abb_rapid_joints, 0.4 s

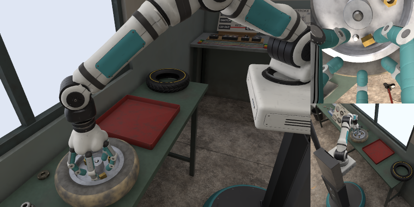R joints -33 53 72 0 55 -119, 613 363 125, 0 0 -100, -89 47 0, 60, tips 0 -38 147, 36 -12 147, 22 31 147, -22 31 146, -36 -11 147. Torso joints 755. Base. Camera 289 758 611, 26 -82 -51, -96 -26 -6
MoveAbsJ [-33.3,53.4,72.0,-0.2,54.5,-118.9], vmax, fine, tool0;
g_MoveTo 60.1;
Set_thumb [0.0,-38.5,146.6];
Set_index [36.0,-11.8,146.8];
Set_middle [22.0,30.6,146.8];
Set_ring [-22.4,30.7,146.4];
Set_little [-36.1,-11.5,146.6];
Set_torso [755.2];
Set_base [0.0,0.0,0.0];

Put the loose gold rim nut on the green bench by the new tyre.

MoveAbsJ [-33.5,52.4,73.5,-0.2,54.2,-116.2], vmax, fine, tool0;
g_MoveTo 62.2;
Set_thumb [0.0,-39.5,146.5];
Set_index [36.5,-12.1,146.6];
Set_middle [22.5,31.7,146.9];
Set_ring [-23.4,31.7,146.4];
Set_little [-36.6,-11.8,146.4];
